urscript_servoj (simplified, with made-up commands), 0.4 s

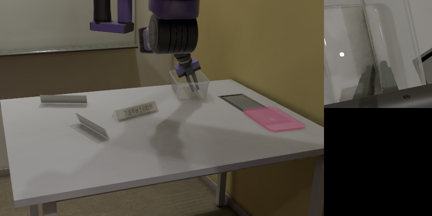R joints 53 76 88 40 86 59 -31, 454 -750 41, -24 -36 -90, -80 -45 39, 14. Torso joints 362. Camera -101 1165 645, 33 -88 -34, -93 -36 3
servoj([0.9285, 1.3257, 1.5368, 0.7030, 1.5096, 1.0212, -0.5350])
rq_move(222)
set_torso([0.362])

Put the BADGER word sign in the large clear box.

servoj([0.8781, 1.3488, 1.5470, 0.7930, 1.5196, 1.0377, -0.5847])
